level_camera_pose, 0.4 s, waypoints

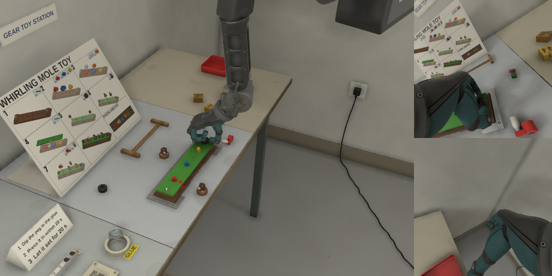R 95 662 1746, -20 95 -25, -13 22 97, 72, tips 15 -12 123, 16 105 124, 6 44 75, -10 40 66. L 3 840 1113, 1 100 2, 97 -1 -24, 10, tips 18 -29 106, 18 -64 106, 6 -43 73, -10 -40 65. Base. Camera 862, 1 59 80, 100 -1 0
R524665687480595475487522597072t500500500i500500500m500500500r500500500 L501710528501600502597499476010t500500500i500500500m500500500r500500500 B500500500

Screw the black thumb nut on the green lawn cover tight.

R524665686480595475487522597071 L500710528501600502555501417000t500487495i502511495m500500497r500500497
